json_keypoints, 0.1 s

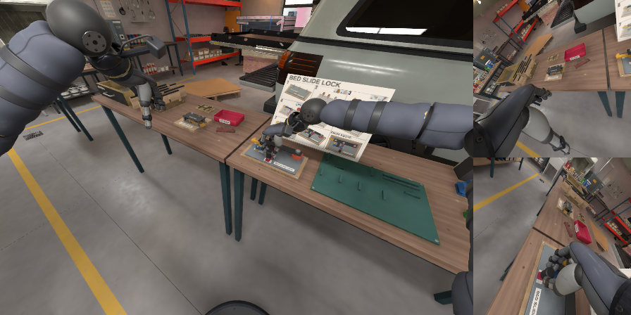R 611 -164 67, 2 0 -100, 73 68 2, 17, tips 16 30 124, 23 62 125, 6 63 125, -10 43 56, -22 42 51. L 574 203 248, 0 0 -100, -100 0 0, 96, tips 15 12 123, 21 -106 124, 4 -106 125, -13 -107 122, -28 -104 102. Base. Camera 135 -5 453, 75 -5 -66, -6 -100 0
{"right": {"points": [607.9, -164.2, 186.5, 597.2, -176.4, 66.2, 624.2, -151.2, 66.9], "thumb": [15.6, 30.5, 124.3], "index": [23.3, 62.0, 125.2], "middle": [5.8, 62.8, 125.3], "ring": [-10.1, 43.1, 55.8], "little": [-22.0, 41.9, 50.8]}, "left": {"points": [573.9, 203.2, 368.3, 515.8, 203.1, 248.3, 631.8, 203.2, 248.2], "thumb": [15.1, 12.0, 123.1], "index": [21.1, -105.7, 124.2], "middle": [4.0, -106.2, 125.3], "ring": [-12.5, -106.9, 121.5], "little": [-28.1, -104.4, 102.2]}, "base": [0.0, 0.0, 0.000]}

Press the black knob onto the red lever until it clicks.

{"right": {"points": [608.1, -164.2, 183.3, 602.8, -171.3, 63.1, 618.9, -156.3, 63.5], "thumb": [16.6, 56.4, 114.3], "index": [21.3, 49.0, 121.2], "middle": [5.8, 49.8, 119.3], "ring": [-10.4, 42.5, 55.9], "little": [-21.3, 41.2, 50.6]}, "left": {"points": [573.9, 203.3, 368.6, 515.8, 203.3, 248.6, 631.8, 203.3, 248.6]}}
